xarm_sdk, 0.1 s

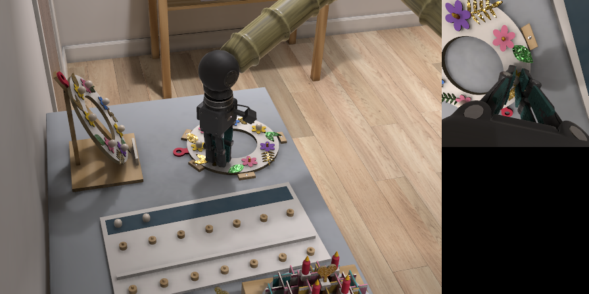R 736 -300 32, 0 -1 -100, 42 91 -1, 11. Camera 617 842 961, 8 -78 -62, -99 -11 1
arm.set_servo_cartesian([735.9, -300.3, 32.2, -179.6, 0.1, 155.4])
arm.set_gripper_position(83)

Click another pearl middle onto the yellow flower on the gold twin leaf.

arm.set_servo_cartesian([736.1, -300.9, 32.8, -179.6, 0.2, 155.4])
arm.set_gripper_position(160)
